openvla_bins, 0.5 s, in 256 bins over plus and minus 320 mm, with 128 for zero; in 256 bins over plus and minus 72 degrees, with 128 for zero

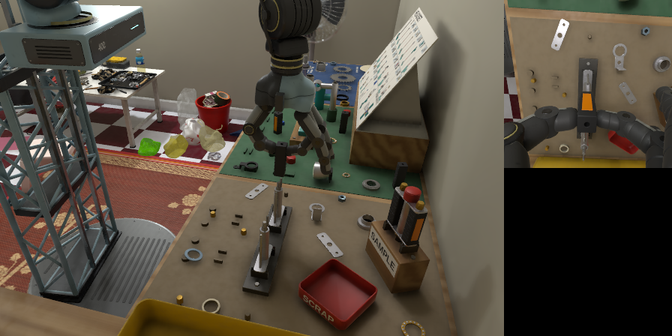R 63 -33 798, -1 84 54, 97 14 -21, 17, tips 0 -23 158, 30 97 176, 0 18 160, -30 95 175. Base. Camera 1359, 0 -84 -54

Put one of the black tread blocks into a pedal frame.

129 132 136 128 128 126 4 128 128 128 128 128 128 128 128 128 128 128 128 128 128 128
